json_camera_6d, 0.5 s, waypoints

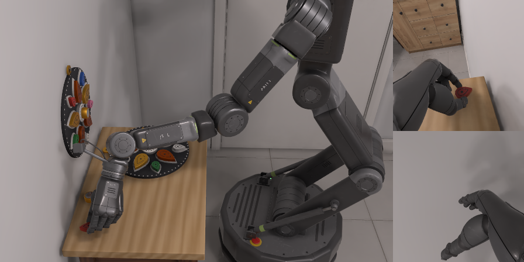R -153 -609 1406, -80 50 -33, -59 -58 57, 96, tips 15 -12 123, 21 106 124, 4 106 125, -13 107 122, -28 104 102. L -274 242 1142, -45 76 47, -20 -60 78, 9, tips 15 -29 124, 15 -62 125, 7 -44 71, -10 -40 63, -21 -39 57. Base. Camera 1685, 0 -79 -61
{"right": {"position": [-0.153, -0.609, 1.406], "rotation": [-0.094, -0.648, -0.756, -0.586, -0.577, 0.568], "gripper": 0.096, "thumb": [0.015, -0.012, 0.123], "index": [0.021, 0.106, 0.124], "middle": [0.004, 0.106, 0.125], "ring": [-0.013, 0.107, 0.122], "little": [-0.028, 0.104, 0.102]}, "left": {"position": [-0.274, 0.242, 1.142], "rotation": [-0.873, -0.255, -0.417, -0.198, -0.595, 0.779], "gripper": 0.009, "thumb": [0.015, -0.029, 0.124], "index": [0.015, -0.062, 0.125], "middle": [0.007, -0.044, 0.071], "ring": [-0.010, -0.040, 0.063], "little": [-0.021, -0.039, 0.057]}, "base": [0.000, 0.000, 0.000]}

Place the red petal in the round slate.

{"right": {"position": [-0.153, -0.610, 1.406], "rotation": [-0.099, -0.647, -0.756, -0.586, -0.576, 0.570], "gripper": 0.096, "thumb": [0.015, -0.012, 0.123], "index": [0.021, 0.106, 0.124], "middle": [0.004, 0.106, 0.125], "ring": [-0.013, 0.107, 0.122], "little": [-0.028, 0.104, 0.102]}, "left": {"position": [-0.256, 0.149, 1.197], "rotation": [-0.839, -0.178, -0.514, -0.336, -0.574, 0.747], "gripper": 0.000, "thumb": [0.016, -0.043, 0.121], "index": [0.017, -0.050, 0.121], "middle": [0.007, -0.044, 0.065], "ring": [-0.010, -0.041, 0.058], "little": [-0.021, -0.040, 0.053]}, "base": [0.000, 0.000, 0.000]}
